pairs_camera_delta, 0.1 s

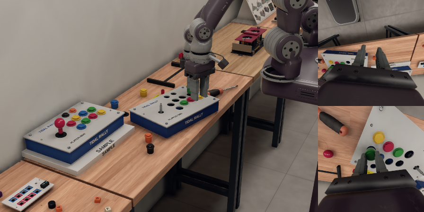R 135 -95 1954, 1 89 45, -8 45 -89, 26. L 134 -38 1529, 1 90 45, -76 29 -58, 32. Base. Camera 893, -1 -90 -44

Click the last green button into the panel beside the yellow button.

R: position x=+0 y=+4 z=+1 rotation rx=+0.3 ry=-0.1 rz=+0.3 grip=-26 | L: position x=+0 y=+0 z=+0 rotation rx=-0.1 ry=+0.0 rz=+0.0 | base forward=+0 left=+0 turn_left=+0.0
